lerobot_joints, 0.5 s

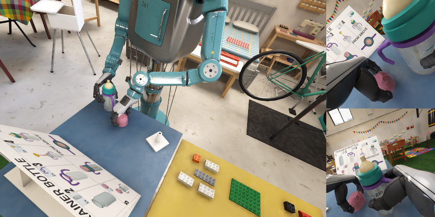R joints 7 5 -41 76 -8 -7 86, 428 65 69, 20 86 -48, 98 -20 4, 51, tips 16 11 125, 22 76 125, 5 77 125. L joints 26 33 -62 92 3 -59 67, 442 178 26, -1 0 -100, -100 -6 1, 53, tips 15 -11 124, 21 -79 126, 4 -80 125. Torso joints 441. Base. Camera 742 554 613, -62 -35 -71, -64 75 19
{"right_j1.pos": 6.9, "right_j2.pos": 5.5, "right_j3.pos": -41.0, "right_j4.pos": 75.8, "right_j5.pos": -8.2, "right_j6.pos": -6.8, "right_j7.pos": 86.2, "right_grip.pos": 53, "right_thumb_x.pos": 15.6, "right_thumb_y.pos": 10.6, "right_thumb_z.pos": 124.6, "right_index_x.pos": 21.7, "right_index_y.pos": 75.8, "right_index_z.pos": 125.3, "right_middle_x.pos": 5.1, "right_middle_y.pos": 77.0, "right_middle_z.pos": 125.0, "left_j1.pos": 26.4, "left_j2.pos": 32.9, "left_j3.pos": -61.5, "left_j4.pos": 92.3, "left_j5.pos": 2.9, "left_j6.pos": -59.3, "left_j7.pos": 67.4, "left_grip.pos": 55, "left_thumb_x.pos": 15.5, "left_thumb_y.pos": -11.3, "left_thumb_z.pos": 124.5, "left_index_x.pos": 21.0, "left_index_y.pos": -79.4, "left_index_z.pos": 125.6, "left_middle_x.pos": 3.8, "left_middle_y.pos": -79.5, "left_middle_z.pos": 125.0, "t1.pos": 441.0, "forward.pos": 0.0, "left.pos": 0.0, "turn_left.pos": 0.0}

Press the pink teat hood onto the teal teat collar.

{"right_j1.pos": 6.9, "right_j2.pos": 5.4, "right_j3.pos": -40.9, "right_j4.pos": 75.6, "right_j5.pos": -8.4, "right_j6.pos": -6.6, "right_j7.pos": 86.1, "right_grip.pos": 37, "right_thumb_x.pos": 15.9, "right_thumb_y.pos": 47.7, "right_thumb_z.pos": 116.5, "right_index_x.pos": 20.0, "right_index_y.pos": 53.0, "right_index_z.pos": 119.7, "right_middle_x.pos": 5.6, "right_middle_y.pos": 63.8, "right_middle_z.pos": 121.8, "left_j1.pos": 26.7, "left_j2.pos": 36.4, "left_j3.pos": -59.7, "left_j4.pos": 100.9, "left_j5.pos": 4.3, "left_j6.pos": -64.4, "left_j7.pos": 66.6, "left_grip.pos": 36, "left_thumb_x.pos": 17.6, "left_thumb_y.pos": -50.2, "left_thumb_z.pos": 114.3, "left_index_x.pos": 20.6, "left_index_y.pos": -55.4, "left_index_z.pos": 120.3, "left_middle_x.pos": 4.5, "left_middle_y.pos": -64.1, "left_middle_z.pos": 121.9, "t1.pos": 441.0, "forward.pos": 0.0, "left.pos": 0.0, "turn_left.pos": 0.0}
